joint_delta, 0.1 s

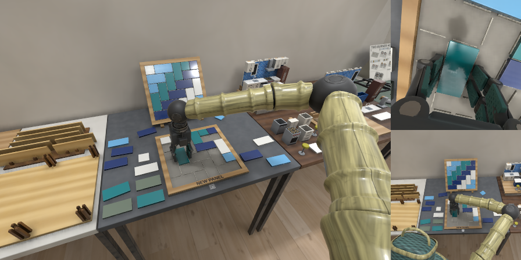R joints 101 36 71 109 -86 -75 64, 693 -73 32, 0 0 -100, 12 -99 0, 56. Torso joints 623. Base. Camera 134 -18 623, 76 -16 -63, -21 -98 0

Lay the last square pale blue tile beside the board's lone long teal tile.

R502500501500502499495507
